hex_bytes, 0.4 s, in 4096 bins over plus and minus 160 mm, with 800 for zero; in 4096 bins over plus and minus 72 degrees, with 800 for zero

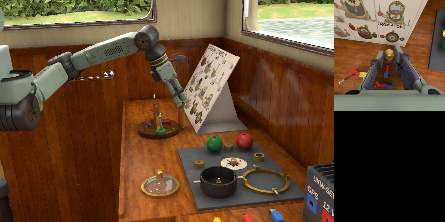R 32 327 1117, 42 90 10, 24 0 -97, 25. Base. Camera 1266, -1 32 95, 100 4 0

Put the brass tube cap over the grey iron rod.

7C880086A800800800DDD800800800
